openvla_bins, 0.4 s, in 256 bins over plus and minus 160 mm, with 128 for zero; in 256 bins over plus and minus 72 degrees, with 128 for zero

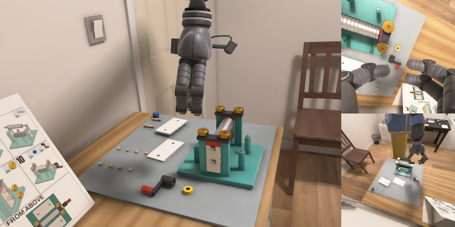R 44 -4 605, -5 98 20, -15 20 -97, 28, tips 0 -26 158, 15 25 161, -15 24 160. Camera 429, -8 -92 -38

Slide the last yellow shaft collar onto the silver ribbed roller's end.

118 188 129 143 105 111 47 128 128 128 128 128 128 128 128 128
